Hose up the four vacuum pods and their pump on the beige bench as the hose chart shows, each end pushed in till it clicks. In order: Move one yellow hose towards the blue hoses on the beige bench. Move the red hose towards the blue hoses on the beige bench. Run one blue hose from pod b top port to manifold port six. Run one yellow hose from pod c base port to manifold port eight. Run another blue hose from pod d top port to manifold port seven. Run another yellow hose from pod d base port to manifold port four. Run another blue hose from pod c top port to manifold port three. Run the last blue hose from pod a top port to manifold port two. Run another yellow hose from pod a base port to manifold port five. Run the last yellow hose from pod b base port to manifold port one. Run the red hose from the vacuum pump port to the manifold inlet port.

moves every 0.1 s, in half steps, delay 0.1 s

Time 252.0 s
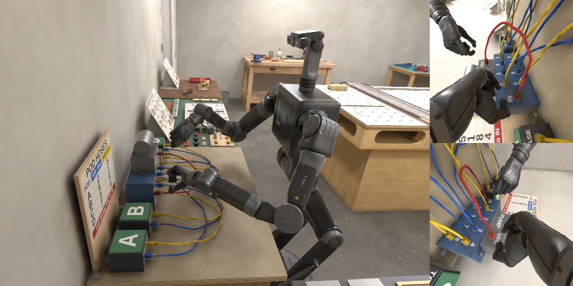C525 R456643543421561501499500400012t518528606i517566608m507543574r490540565l479539559e538655611 L460665490419559499515519403013t518473606i517433608m506456573r490458564l478460558e568656433

R571510605497534488500 L585458439490466483500l501500501e554506486
R564520608499532490500 L580468437492468483500r500501501e547500479
R560528611499530490500 L574474434492470483500e543492475
R554534607499528490500e586510556 L566482435492472485500e539490474
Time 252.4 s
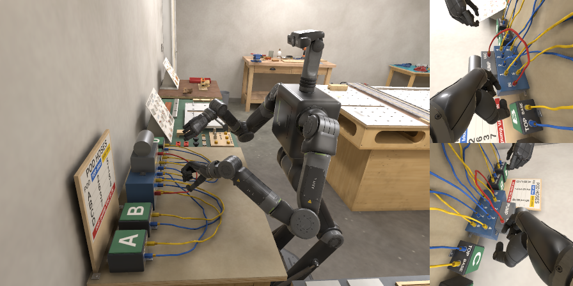C525 R470645563428567517476499403012t517528606i517567608m507543574r490540566l478539560e551659621 L477657477429567478538511408013t517473606i517433608m506456574r490460566l479461559e579657429

R547536600499524490500e587504550 L559488438491476487500e537486476
R537538583499520492500 L546500447493480489500
R525538565501516494500 L533506459495486491500
R514528538 L519510476499492494500
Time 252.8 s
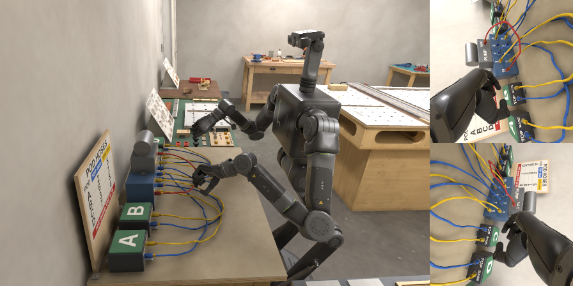C525 R480652583435571527460499408012t517528606i517567608m507543574r490540566l478539560e568660632 L489655465439571463554502416013t517473606i517433608m506456574r490460566l479461560e587654424

R504514517 L507506489
hold
hold
hold
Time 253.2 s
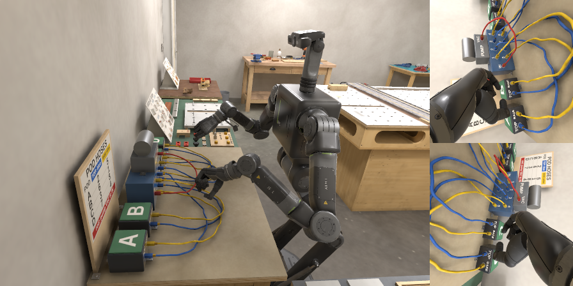C525 R482656588437572530457500410012t517528606i517567608m507543574r490540566l478539560e574660634 L492656461443572461557501418013t517473606i517433608m506456574r490460566l479461560e590654423

hold
hold
R498500500 L498500500
R496500500
hold
